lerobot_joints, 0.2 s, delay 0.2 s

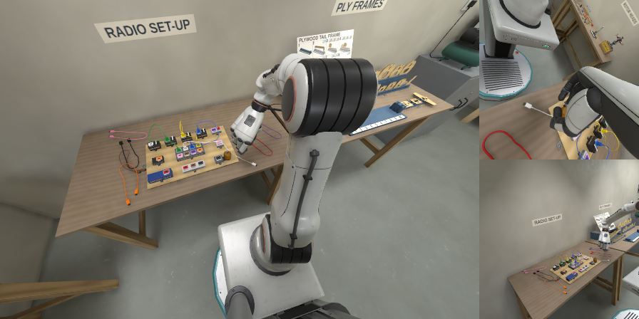R joints 13 14 107 -126 -98 55, 484 -19 127, 17 2 -98, -64 76 -9, 8, tips 24 46 155, 25 88 157, 9 62 105, -14 57 94, -30 56 84. Torso joints 508. Base. Camera 12 138 715, 57 -14 -81, -25 -97 0
{"j1.pos": 13.2, "j2.pos": 14.1, "j3.pos": 107.5, "j4.pos": -125.7, "j5.pos": -98.4, "j6.pos": 54.9, "grip.pos": 6, "thumb_x.pos": 24.4, "thumb_y.pos": 45.7, "thumb_z.pos": 155.0, "index_x.pos": 24.9, "index_y.pos": 87.8, "index_z.pos": 157.2, "middle_x.pos": 9.0, "middle_y.pos": 61.7, "middle_z.pos": 105.2, "ring_x.pos": -14.2, "ring_y.pos": 56.9, "ring_z.pos": 94.1, "little_x.pos": -30.1, "little_y.pos": 55.6, "little_z.pos": 84.2, "t1.pos": 507.8, "forward.pos": 0.0, "left.pos": 0.0, "turn_left.pos": 0.0}

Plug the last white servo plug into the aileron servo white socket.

{"j1.pos": 12.2, "j2.pos": 15.7, "j3.pos": 106.6, "j4.pos": -127.1, "j5.pos": -98.7, "j6.pos": 55.5, "grip.pos": 6, "thumb_x.pos": 24.4, "thumb_y.pos": 45.8, "thumb_z.pos": 154.9, "index_x.pos": 24.9, "index_y.pos": 87.1, "index_z.pos": 157.0, "middle_x.pos": 8.9, "middle_y.pos": 61.9, "middle_z.pos": 105.5, "ring_x.pos": -14.3, "ring_y.pos": 56.9, "ring_z.pos": 93.3, "little_x.pos": -30.2, "little_y.pos": 55.6, "little_z.pos": 84.0, "t1.pos": 507.6, "forward.pos": 0.0, "left.pos": 0.0, "turn_left.pos": 0.0}
